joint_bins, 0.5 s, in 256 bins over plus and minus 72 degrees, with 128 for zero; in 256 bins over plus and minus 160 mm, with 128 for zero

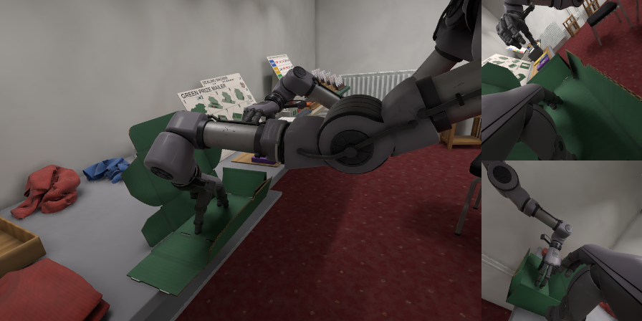R joints 20 26 107 82 -76 -43, 550 -204 917, 24 48 -85, 39 75 53, 60, tips 15 9 124, 24 84 125, 5 85 125, -11 40 66, -27 38 59. L joints 56 -15 38 29 -88 -91, 636 2 795, 11 -4 -99, 21 98 -2, 96, tips 15 10 123, 26 -105 124, 5 -106 125, -11 -40 66, -27 -38 59. Torso joints 366. Base. Camera 394 534 1150, 25 -90 -36, -97 -23 -11

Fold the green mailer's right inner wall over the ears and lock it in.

128 128 128 128 128 128 161 128 128 128 128 128 128 128 128 128 128 128 128 128 128 128 128 128 128 128 128 128 230 128 128 128 128 127 128 128 128 128 128 128 128 128 128 128 128 128 128 128
